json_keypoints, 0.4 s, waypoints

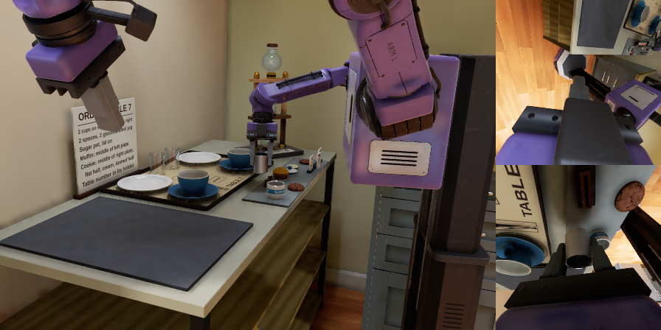R 366 -351 103, -3 34 -94, -100 -8 0, 44. L 457 481 368, -7 -53 -85, -22 -82 53, 0. Base. Camera 201 1000 464, 15 -95 -26, -99 -16 2
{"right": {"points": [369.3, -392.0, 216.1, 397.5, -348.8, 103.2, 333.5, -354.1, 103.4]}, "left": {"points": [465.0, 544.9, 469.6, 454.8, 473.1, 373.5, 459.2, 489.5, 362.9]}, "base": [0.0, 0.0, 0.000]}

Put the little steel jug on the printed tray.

{"right": {"points": [442.8, -447.7, 211.9, 485.2, -422.0, 99.3, 436.0, -398.9, 99.2]}, "left": {"points": [465.6, 544.4, 469.5, 455.3, 472.5, 373.5, 459.9, 489.1, 362.7]}}
